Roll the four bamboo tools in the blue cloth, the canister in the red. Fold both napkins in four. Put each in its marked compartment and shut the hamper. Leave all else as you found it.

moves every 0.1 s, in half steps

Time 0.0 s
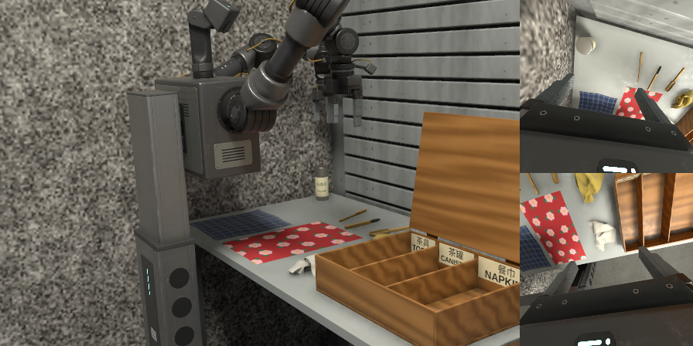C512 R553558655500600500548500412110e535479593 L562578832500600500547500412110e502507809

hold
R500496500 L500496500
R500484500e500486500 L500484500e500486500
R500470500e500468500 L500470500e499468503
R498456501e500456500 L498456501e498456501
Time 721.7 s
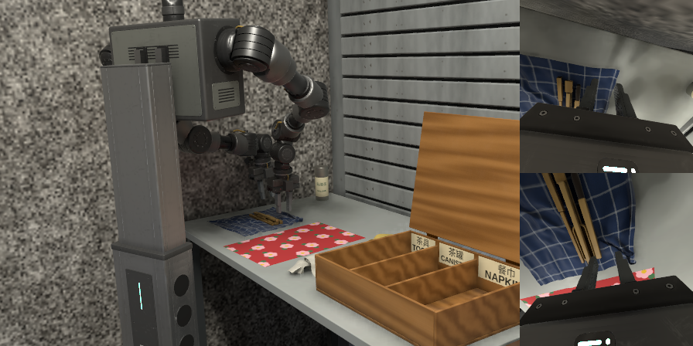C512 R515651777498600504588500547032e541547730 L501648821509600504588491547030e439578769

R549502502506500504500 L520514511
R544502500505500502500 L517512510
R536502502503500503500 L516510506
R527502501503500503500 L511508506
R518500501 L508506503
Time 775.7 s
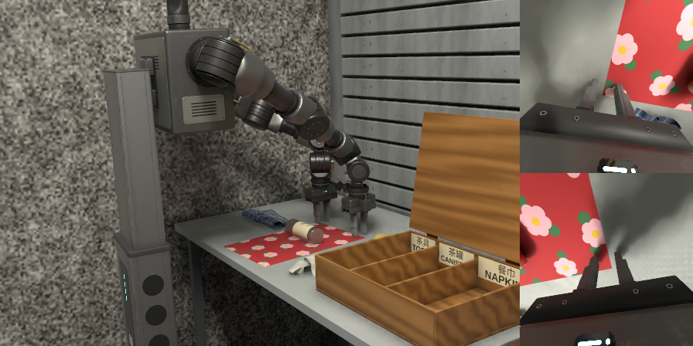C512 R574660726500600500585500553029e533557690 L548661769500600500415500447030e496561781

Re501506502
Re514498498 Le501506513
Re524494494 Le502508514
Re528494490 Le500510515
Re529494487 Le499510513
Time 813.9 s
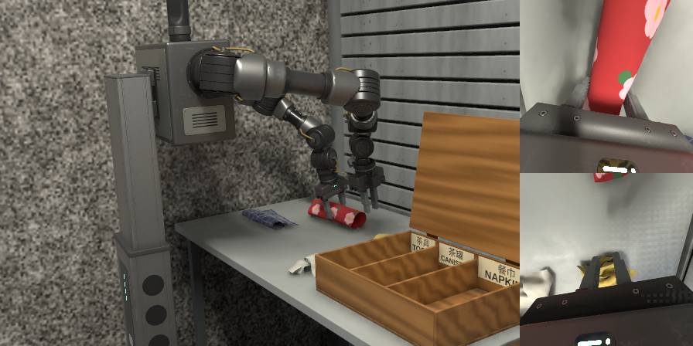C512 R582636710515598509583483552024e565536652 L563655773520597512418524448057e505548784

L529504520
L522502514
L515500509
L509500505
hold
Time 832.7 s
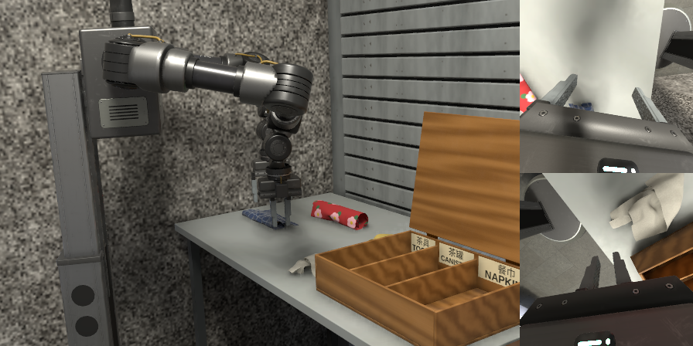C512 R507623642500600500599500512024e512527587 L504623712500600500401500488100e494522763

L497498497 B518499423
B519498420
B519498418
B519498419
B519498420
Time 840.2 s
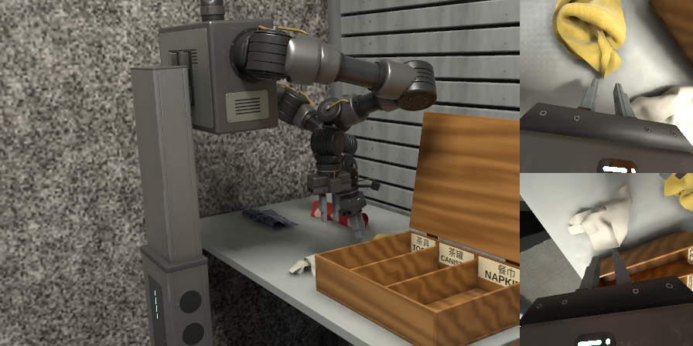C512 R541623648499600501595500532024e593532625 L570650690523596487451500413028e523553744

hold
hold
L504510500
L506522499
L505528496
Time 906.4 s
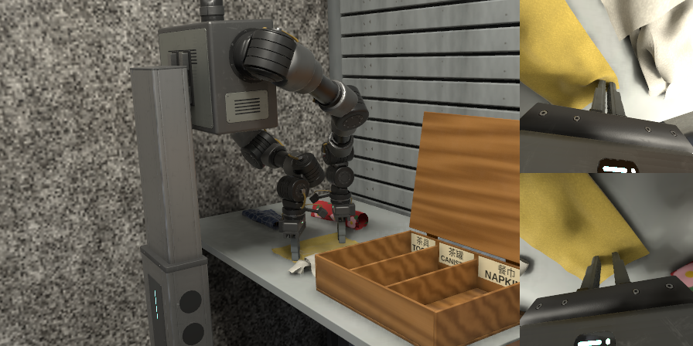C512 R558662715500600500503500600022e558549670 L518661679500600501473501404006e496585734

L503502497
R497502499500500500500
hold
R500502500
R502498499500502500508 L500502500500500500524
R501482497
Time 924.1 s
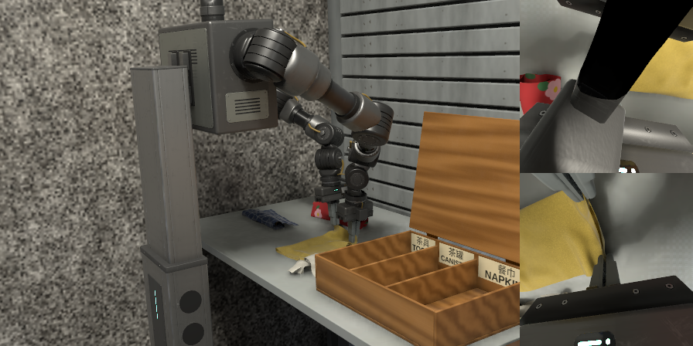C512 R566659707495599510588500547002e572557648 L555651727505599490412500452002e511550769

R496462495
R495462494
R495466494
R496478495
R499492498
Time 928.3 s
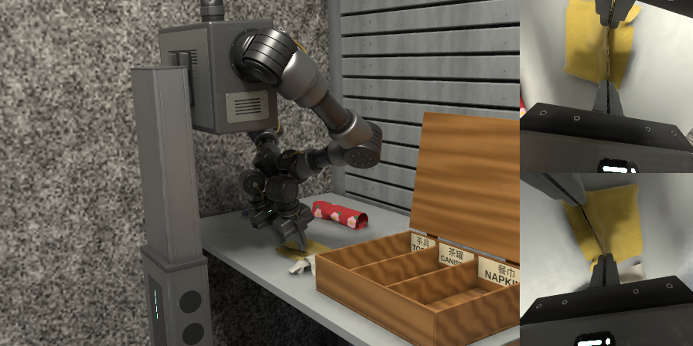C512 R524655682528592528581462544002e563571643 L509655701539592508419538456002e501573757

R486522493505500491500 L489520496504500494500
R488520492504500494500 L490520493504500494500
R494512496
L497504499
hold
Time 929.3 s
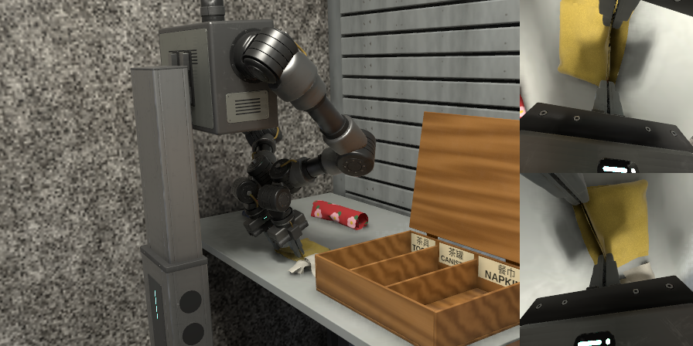C512 R521658680532590530579457543002e559575643 L506658700544589510421544457002e500576753

Re495500504
hold
hold
hold
hold
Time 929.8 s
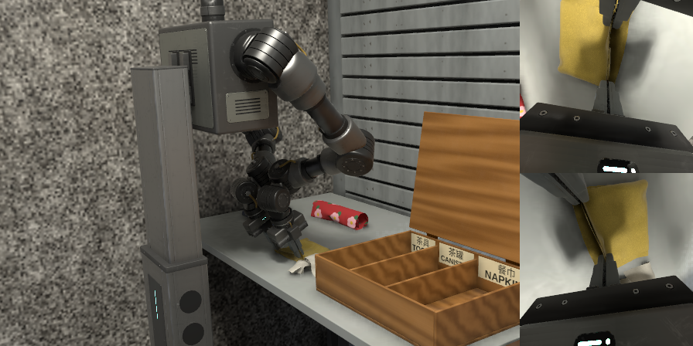C512 R521658680532590531579457543002e558575643 L506658700544589510421544457002e500576753

Le495498509
Le486500522
L498500501e479502527
Le480502529
Le484498527
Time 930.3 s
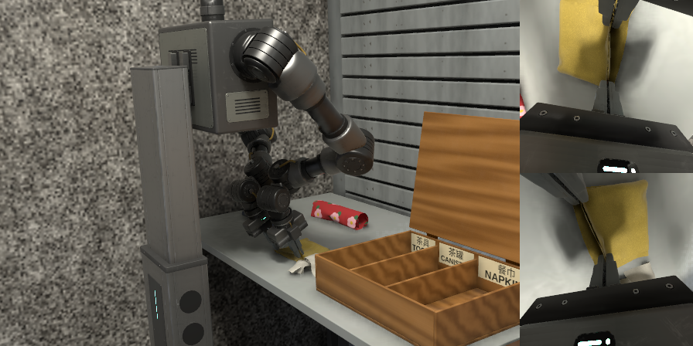C512 R521658680532590530579457543002e558575643 L506658700544589511421544457002e495577758

Le488496523
Le491496519
hold
Re501518467
Re502530440
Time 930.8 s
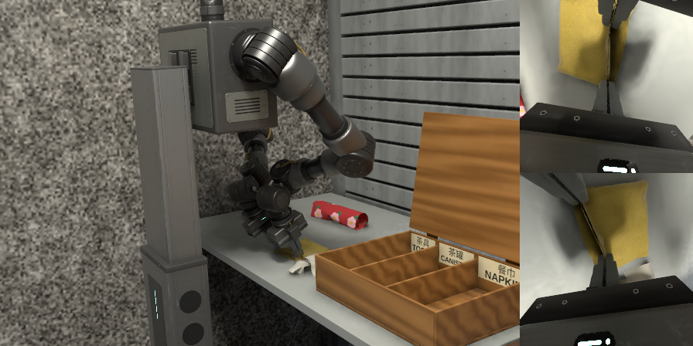C512 R521659680532590530579457543002e558576641 L506658700544589510421544457002e493576761

Re502532431
Re504524439
Re504518446
Re505512452
Re505508458 Le496498506
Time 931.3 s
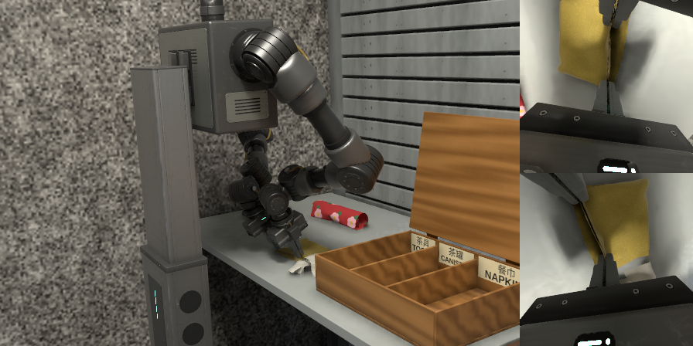C512 R521659680533590530579457543002e558583625 L506658700544589510421544457002e493576761

Re506506464
Re507504471
Re504504474
R499498498502500499520e504502479 L500500500500500500520
R497498499e503500488 L498498501
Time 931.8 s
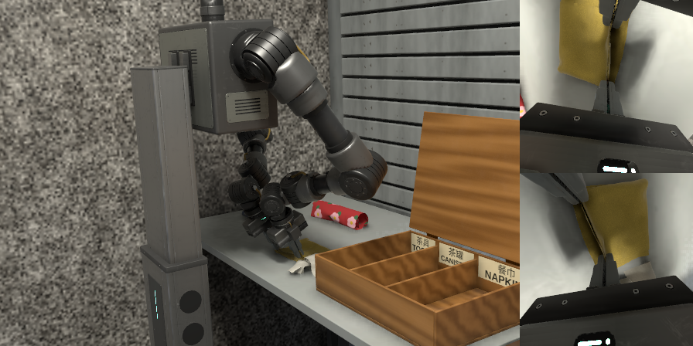C512 R521659680533590530579457543006e559585617 L506658700544589510421544457004e492576762

R495496498e502498499 L495498498
R492496497e500498504 L491498495
R489496494e498502501 L489498494
R483494492499500503500e492508492 L486494493499500503500
R480492489498500505500 L483492492498500505500
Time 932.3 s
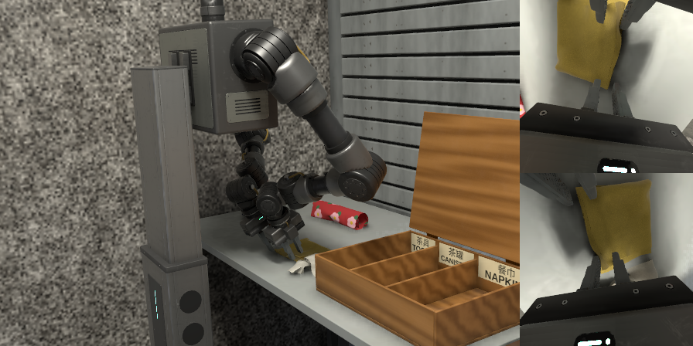C512 R519658678532590530579457543022e558585616 L504658699544589510421543457022e490578762

R479486487497500508500 L482488493496500506500
R479482487495500509500 L484482494494500507500
R486478489494500511500 L490476498493500510500
R490474493494500511500 L494474496492500512500
R496472491494500511500 L496472502492500512500
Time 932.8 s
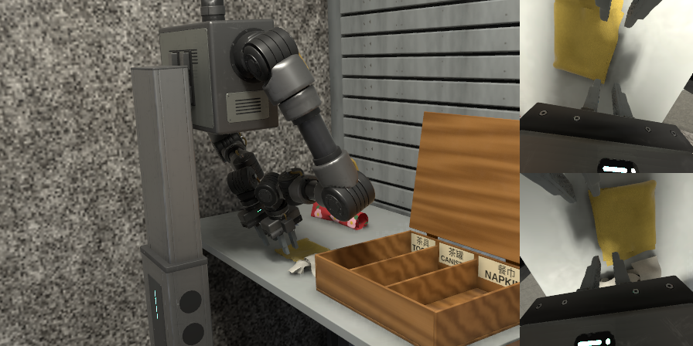C512 R514652676523594526583467545022e546593601 L501652697534594505417533455022e468585767

R499472492494502511500 L500472504493500510500
R503474492495502509500e406526446 L501472508495500509500
R506474495495500509500e413518462 L506472508495500509500e347540397
R509474496497500508500e413514477 L504474509495500509500e375528381
R507472497495500509500e403512489 L508470512494500507500
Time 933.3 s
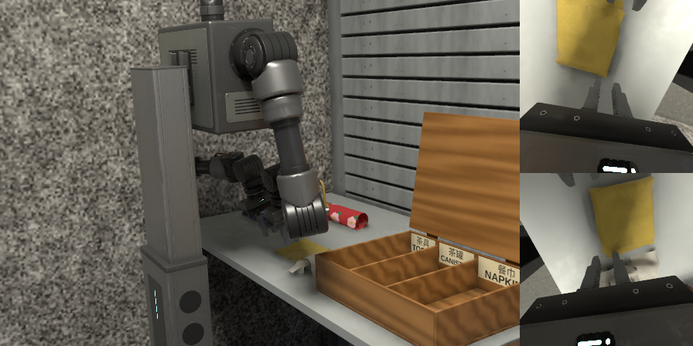C512 R515646673514597521586478546022e519600587 L500646700525597500414522454022e424597744

R514464498494500511500e385512507 L508466518495500509500
R517460494493502514500e380506525 L505464522495500513500
R512472492495502509500e423502523 L502474514496498511500
R505488498e481500511
Re507502501
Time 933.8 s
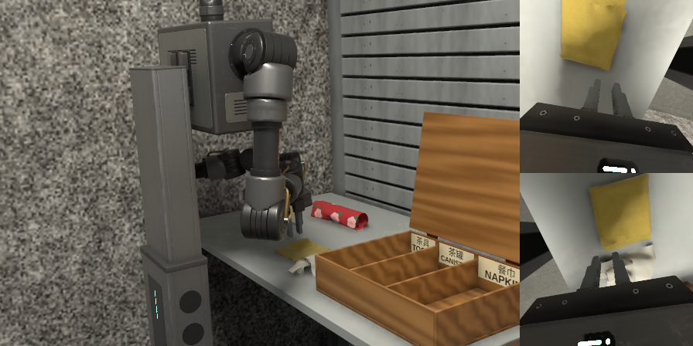C512 R518639672506598517587486547022e496602590 L500641703518598496413514453022e415599711

hold
hold
hold
L498498496
R499498498 L500498496
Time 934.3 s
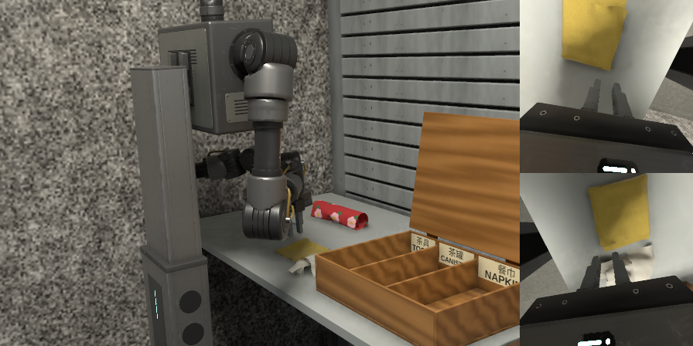C512 R518639672507598517587486547022e497602590 L500640703518598496413514453022e415599712

hold
hold
hold
hold
R501500493497492499508 L505502498501500502528
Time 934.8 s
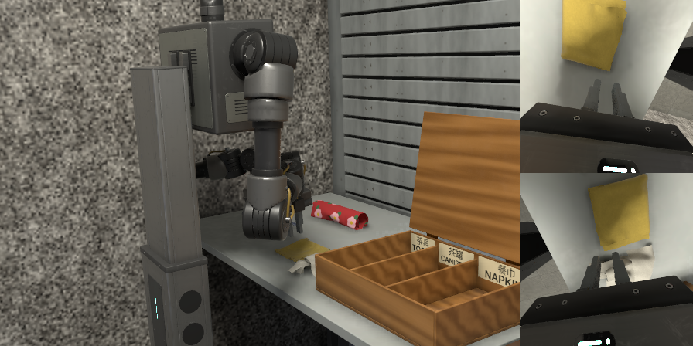C512 R518639672507598517587486547022e497602590 L501640703518598496413514453022e415599712

R507500486497484497500 L511504495502500504500
R513500479494476496500 L517508494501500506500
R515500474494472496500 L521510493501500508500
R513500470491468495500 L525510491502500510500
R515500469491468495500 L524510489501500508500
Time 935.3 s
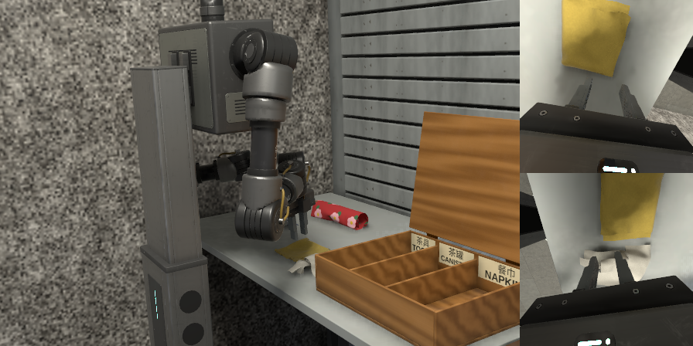C512 R521639665507599512573487568030e493601588 L506643701511599498412509453050e423601712

R517502470492468492500 L523510492501500508500
R516502471493468494500 L523510492501500508500
R516500471493468494500 L525510491501500508500
R516500471491468495500 L522510490501498508500
R515500469490468493500 L523510492503498507500
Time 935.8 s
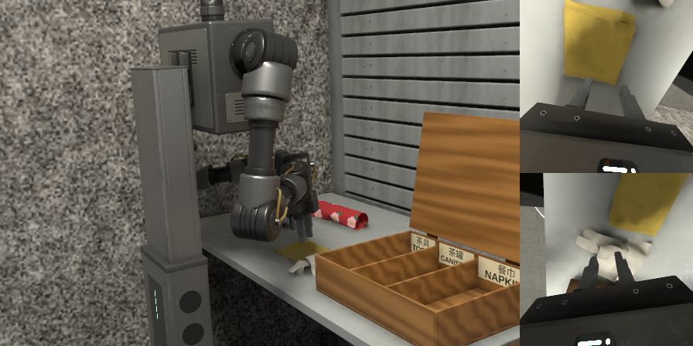C512 R525639658509599508549489586030e491600585 L512645699504600499412503452050e433602710

R515500469490468493500 L523510492502500505500
R515500469490468493500 L525512491501500506500
R515502469491470495500 L523514492
R515502469489470496500 L522514490501500502500
R513504470489470494500 L522514490
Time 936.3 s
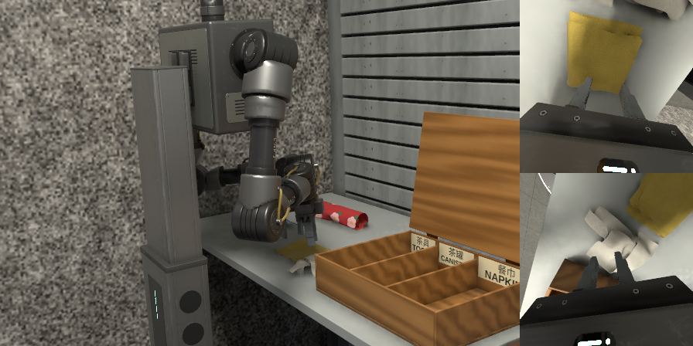C512 R529640650512599502523495597030e492600580 L518649697500600500412501452050e442603710

R511504471489468494500 L523514492
R513504470489468494500 L523516492
R513502470489470494500 L520518491
R512502468489470494500 L518520492
R513502470487470495500 L516520493
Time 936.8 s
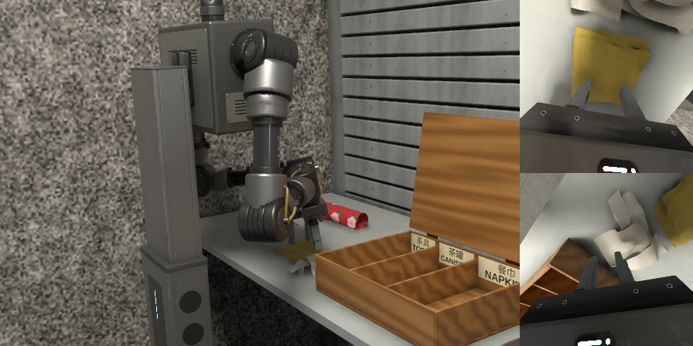C512 R532641642518598496495505600030e496598574 L523654695500600501412501452050e448603712

R513502470487470495500 L515522493
R510502474489472496500 L512522497
R509502476491476495500 L508520499
R508502483494482496500 L504516498
R506502489495488498500 L501510497
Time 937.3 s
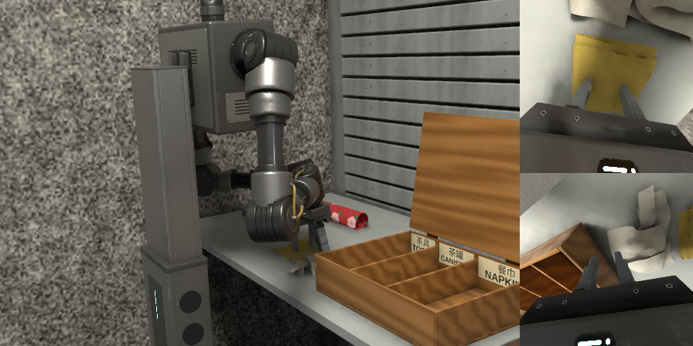C512 R535641636523597492474514596030e500597569 L525659694500600500412501452050e451603714

R502502495497492499500
R501500497 L500502500
hold
hold
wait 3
R501500502 L502500504
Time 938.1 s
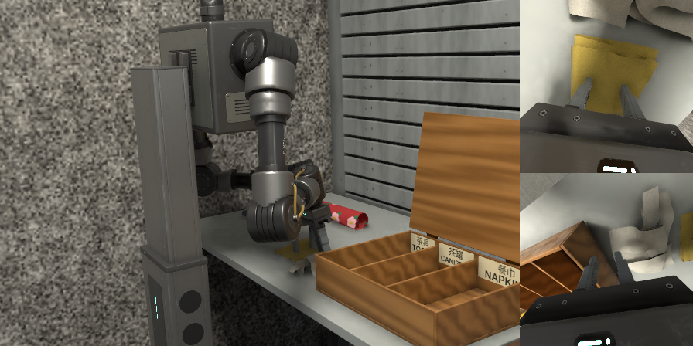C512 R535641636523597492472515595030e501596568 L525659694501600500412501452050e451603714

hold
hold
hold
hold
L500506500
L500514500
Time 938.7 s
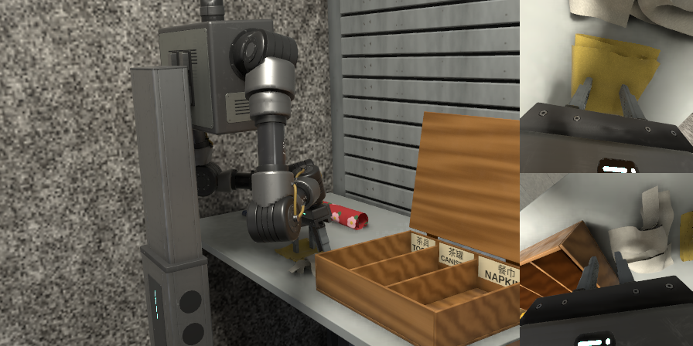C512 R535641636523597492472515595030e501596568 L526660694501600500412501452050e451603714

L498512501
L498508501
hold
L498504501501500502500
hold
hold
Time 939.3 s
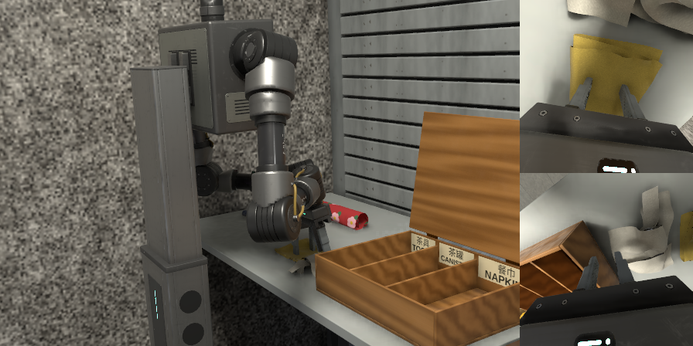C512 R535641636523597492472515595030e501596568 L526661694500600501412500452050e452603715

hold
L495504504
L490502507
L483502512
L479504516
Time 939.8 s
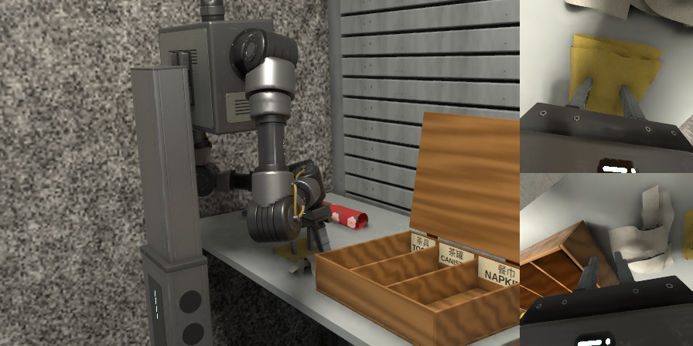C512 R535641636523597492472515595030e501596568 L524661695500600501412500452050e450603715

L473504519
L470502520
L475502518
hold
L495502502
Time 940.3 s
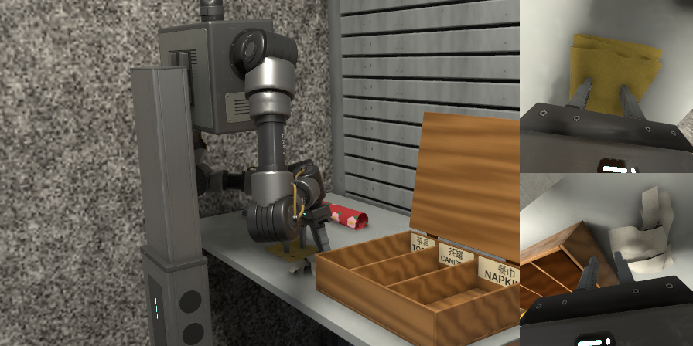C512 R535641636524597492472515595030e501596568 L519661699500600500412500452050e444603716

hold
hold
L497504499
L491504489
L483502477
L472502462
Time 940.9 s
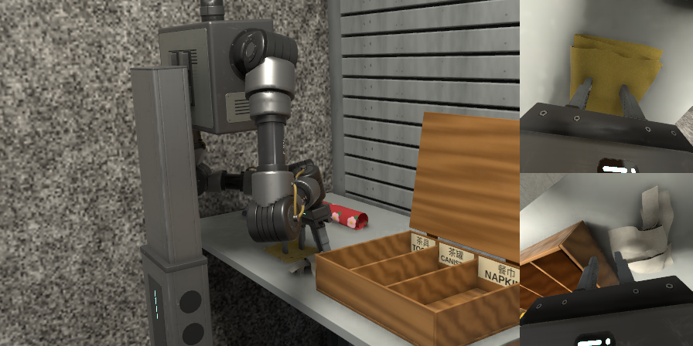C512 R535641636523597492472515595030e501596568 L517661697500600501412500452050e443603716

L465502452
R500500500 L462504445
L459504442
L458504440
L458504440498500501500
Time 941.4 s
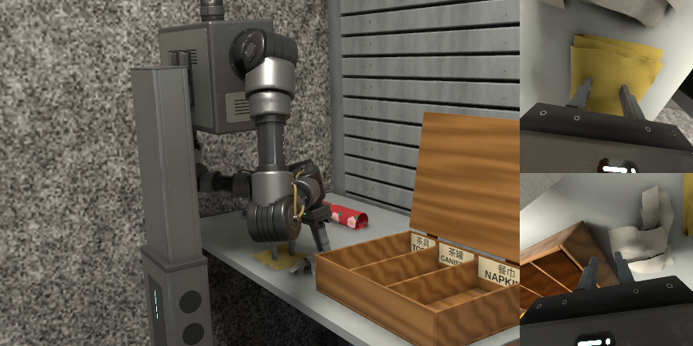C512 R535641636523597492472515595030e501596568 L508661683500600501412501452050e439603718

L458504440
L458504440
L459504442
L460504444
L465502450
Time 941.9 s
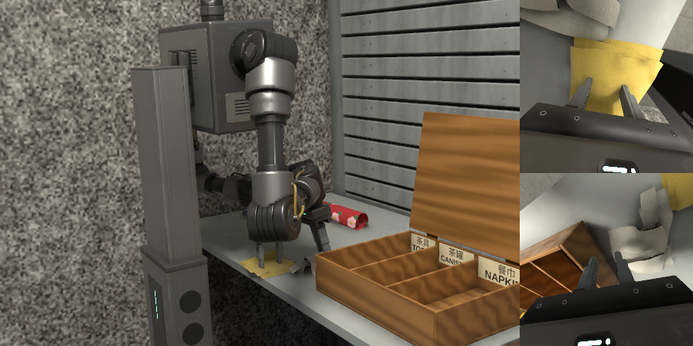C512 R535641636523597492472515595030e501596568 L498661670500600501412500452050e440603719

L471504458
L477504469
L483502477
L490502487
hold
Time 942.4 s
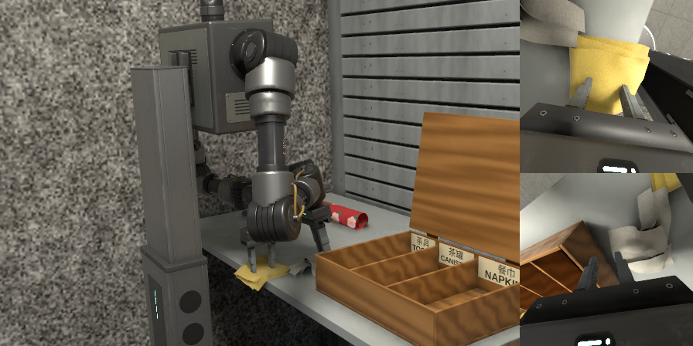C512 R535641636523597492472515595030e501596568 L492661661500600500412500452050e441603718

hold
hold
hold
hold
hold
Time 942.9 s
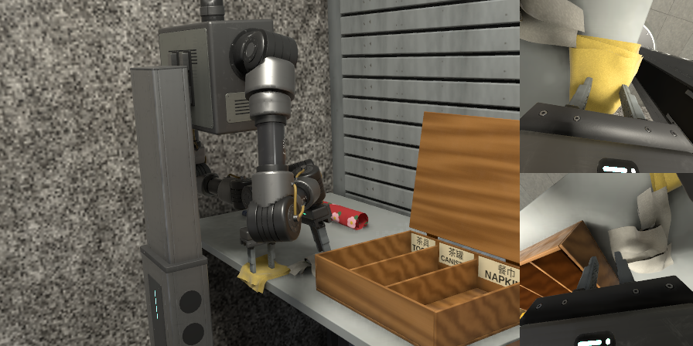C512 R535641636523597492472515595030e501596568 L492661661500600500412500452050e441603718

hold
hold
hold
hold
hold
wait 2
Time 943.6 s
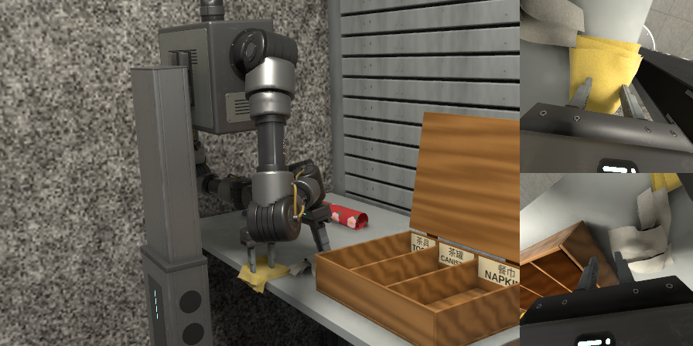C512 R535641636523597492472515595030e501596568 L492661661500600500412500452050e441603718

L496502506
L495502513
L494502527
L495504537
L494502546
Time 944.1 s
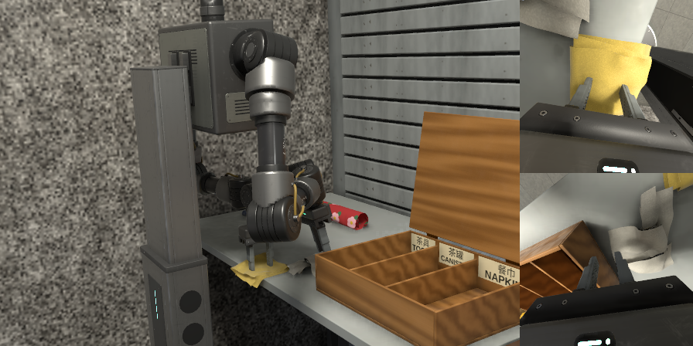C512 R535641636523597492472515595030e501596568 L491661666500600500412500452050e437603721

L499502551
L503502560
L506502563
L504502568
L503502571
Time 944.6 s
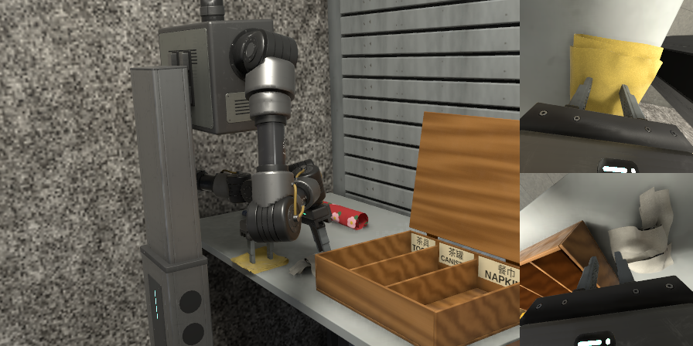C512 R535641636523597492472515595030e501596568 L492661682500600500412500452050e429602724

L499502577
L494502579
L487502580
L485502579
L480502579
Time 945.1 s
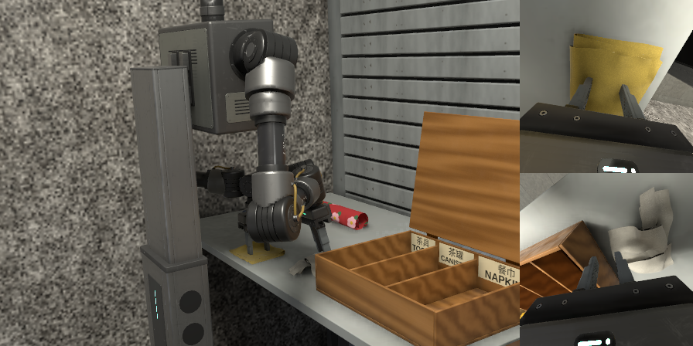C512 R535641636523597492472515595030e501596568 L490661700500600500412500452050e417599723

L477502576
L474502575
L473502571
L472502565
L474502555
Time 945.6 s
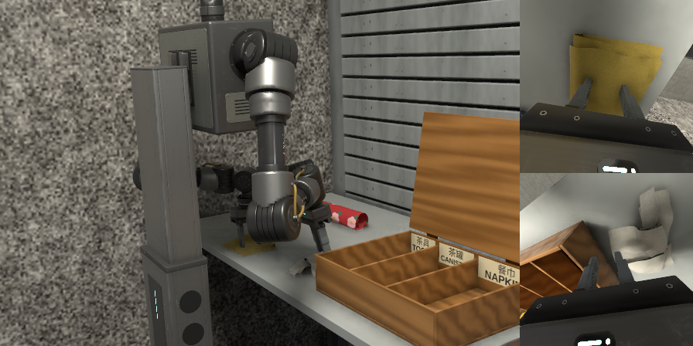C512 R535641636523597492472515595030e501596568 L483661719500600500412500452050e408596712

L479502542
L485502531
L491502519
hold
hold
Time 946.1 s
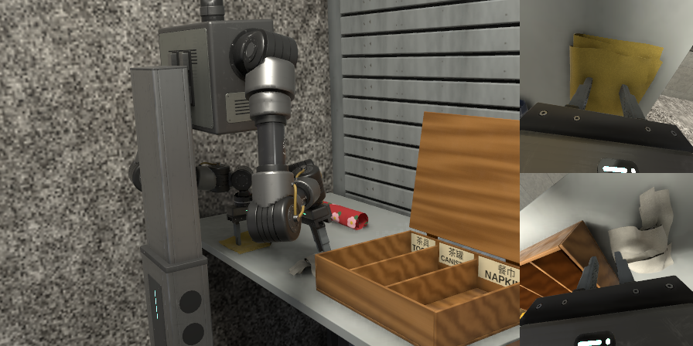C512 R535641636523597492472515595030e501596568 L480661725500600500412500452050e407595706

hold
L504480500500500500490
L515458493499500498490
L542452477499502494476
L572458459498504490500
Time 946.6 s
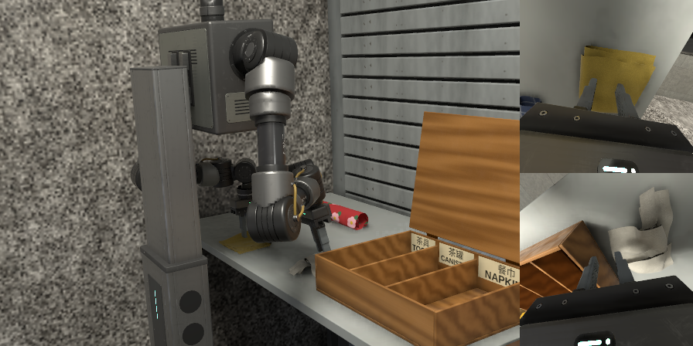C512 R535641636524597492472515595030e501596568 L486654722503600500412502453028e410596702

L589470449496504486500
L596482444495504485500
L593492439495504485500
L587496430495506485500
L580504425496506486500
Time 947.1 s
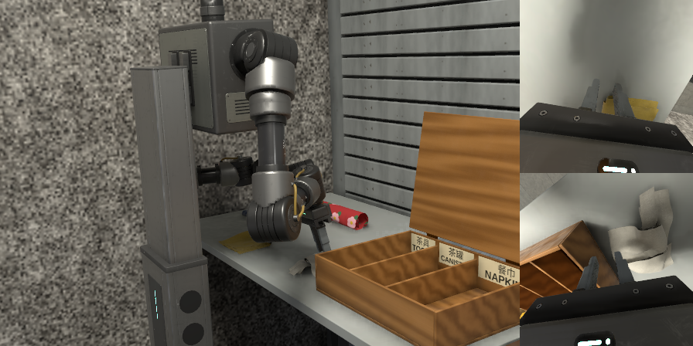C512 R535641636523597492472515595030e501596568 L510650706516599496411512457026e423601710

L578510419497506488500
L575512418495506489500
L573512417495504489500
L565512425495504489500
L557510435498504490500
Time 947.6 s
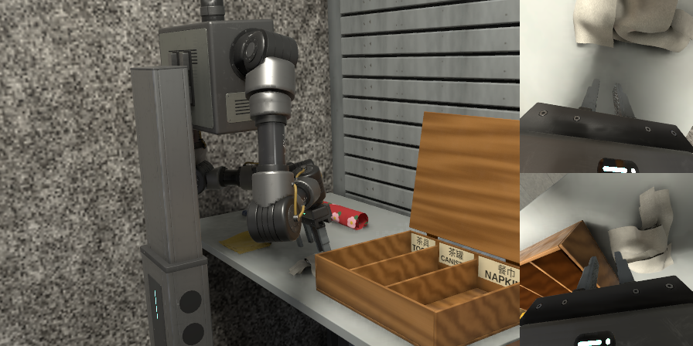C512 R535641636523597492472515595030e501596568 L527653688524597494410519460026e444603723

R500500500 L543508450497504493500
L532504464498502495500
L515502480
L506500493
hold
hold
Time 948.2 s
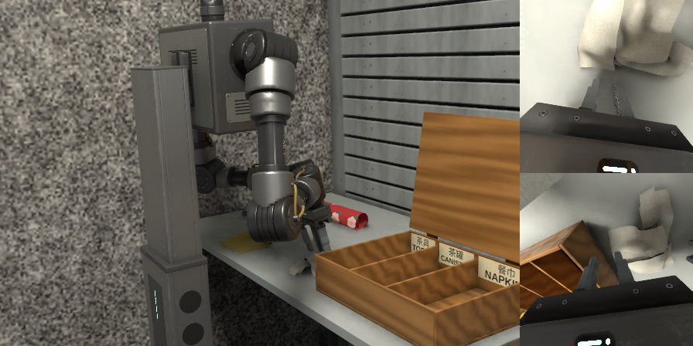C512 R535641636523597492472515595030e501596568 L534654680528596492411523461026e453602725

hold
L500500500e514496511
Le528494523
Le536492526
Le537492523
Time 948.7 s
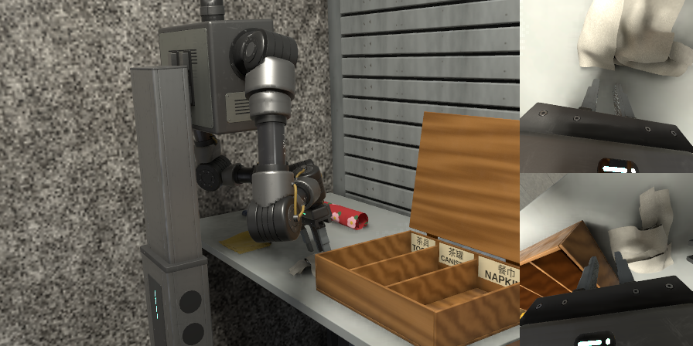C512 R535641636523597492472515595030e501596568 L534654680528596492411523461026e458601729

Le541490523
Le549486526
Le555482530
Le560476532
Le566472534
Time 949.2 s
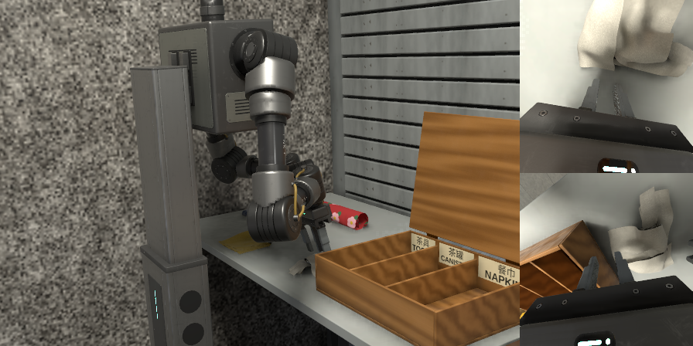C512 R535641636523597492472515595030e501596568 L534654680528596492411523461026e471597737

Le571466536
Le575458536
Le579452535
Le581446530
Le582440522
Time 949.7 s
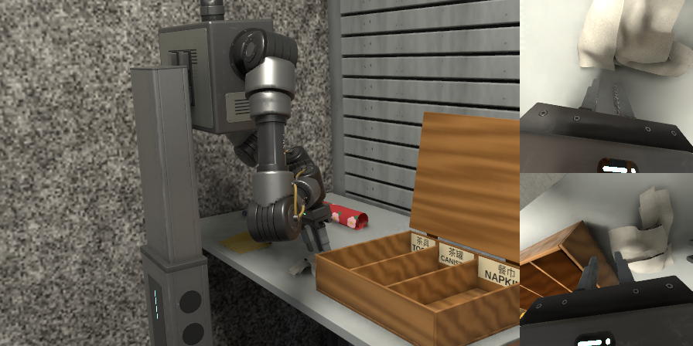C512 R535641636523597492472515595030e501596568 L534654680528596492411523461026e490586746

Le583434515
Le584430506
Le582428498
Le580424488
L498500501e563436485
